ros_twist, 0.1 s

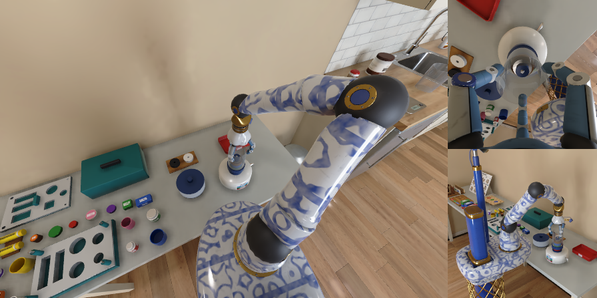R 422 -55 224, 1 0 -100, -98 -22 -1, 74, tips 0 -44 146, 41 22 147, -38 23 146. Base. Head -17 53. Camera 12 129 829, 58 -17 -80, -29 -96 0

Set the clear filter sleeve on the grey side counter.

twist: {linear: {x: 0.001, y: 0.007, z: 0.225}, angular: {x: -0.02, y: -0.02, z: -0.52}}
gripper: {position: 0.059}
thumb: {thumb_x: 0.000, thumb_y: 0.000, thumb_z: 0.000}
index: {index_x: -0.013, index_y: 0.009, index_z: -0.007}
middle: {middle_x: 0.000, middle_y: 0.000, middle_z: 0.000}
cmd_vel: {linear: {x: 0.000, y: 0.000}, angular: {z: 0.00}}
head: {pan: 0.00, tilt: 0.00}
